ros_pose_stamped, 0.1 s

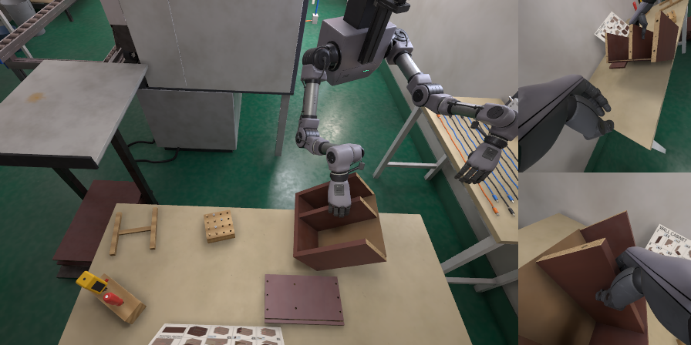R 616 -399 980, 11 18 -98, 87 -50 0, 11, tips 15 35 124, 22 60 125, 5 61 126, -12 60 122, -31 61 109. L 711 36 1094, 2 -3 -100, -43 90 -3, 16, tips 15 -32 124, 22 -63 125, 5 -62 125, -12 -63 122, -32 -64 110. Base. Camera 925 -927 1855, -54 28 -79, 42 91 3
right_pose: {position: {x: 0.6159, y: -0.3992, z: 0.9797}, orientation: {x: -0.860, y: -0.498, z: -0.094, w: 0.053}}
right_gripper: {position: 0.0110}
right_thumb: {thumb_x: 0.0149, thumb_y: 0.0345, thumb_z: 0.1242}
right_index: {index_x: 0.0216, index_y: 0.0604, index_z: 0.1253}
right_middle: {middle_x: 0.0050, middle_y: 0.0605, middle_z: 0.1257}
right_ring: {ring_x: -0.0120, ring_y: 0.0605, ring_z: 0.1219}
right_little: {little_x: -0.0309, little_y: 0.0607, little_z: 0.1089}
left_pose: {position: {x: 0.7112, y: 0.0360, z: 1.0936}, orientation: {x: -0.221, y: 0.975, z: -0.016, w: 0.005}}
left_gripper: {position: 0.0157}
left_thumb: {thumb_x: 0.0147, thumb_y: -0.0319, thumb_z: 0.1240}
left_index: {index_x: 0.0219, index_y: -0.0627, index_z: 0.1254}
left_middle: {middle_x: 0.0050, middle_y: -0.0624, middle_z: 0.1254}
left_ring: {ring_x: -0.0122, ring_y: -0.0631, ring_z: 0.1215}
left_little: {little_x: -0.0315, little_y: -0.0637, little_z: 0.1097}
base: {forward: 0.0000, left: 0.0000, turn_left: 0.000}

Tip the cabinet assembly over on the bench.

right_pose: {position: {x: 0.6320, y: -0.3706, z: 0.9703}, orientation: {x: -0.865, y: -0.501, z: -0.026, w: 0.016}}
right_gripper: {position: 0.0000}
right_thumb: {thumb_x: 0.0259, thumb_y: 0.0875, thumb_z: 0.0842}
right_index: {index_x: 0.0186, index_y: 0.0290, index_z: 0.1083}
right_middle: {middle_x: 0.0050, middle_y: 0.0407, middle_z: 0.1157}
right_ring: {ring_x: -0.0110, ring_y: 0.0509, ring_z: 0.1182}
right_little: {little_x: -0.0338, little_y: 0.0591, little_z: 0.1086}
left_pose: {position: {x: 0.7107, y: 0.0353, z: 1.0934}, orientation: {x: -0.221, y: 0.975, z: -0.016, w: 0.005}}
left_gripper: {position: 0.0158}
left_thumb: {thumb_x: 0.0148, thumb_y: -0.0317, thumb_z: 0.1240}
left_index: {index_x: 0.0217, index_y: -0.0626, index_z: 0.1253}
left_middle: {middle_x: 0.0050, middle_y: -0.0625, middle_z: 0.1254}
left_ring: {ring_x: -0.0127, ring_y: -0.0636, ring_z: 0.1216}
left_little: {little_x: -0.0318, little_y: -0.0636, little_z: 0.1098}
base: {forward: -0.0002, left: -0.0002, turn_left: 0.000}
